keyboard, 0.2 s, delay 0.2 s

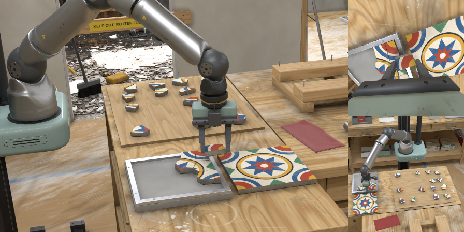R 74 653 1362, 0 100 0, 100 0 -5, 53. Base. Camera 723, -2 38 92, 100 5 0

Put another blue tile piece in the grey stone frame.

> a6 f1 s43 e1 x10
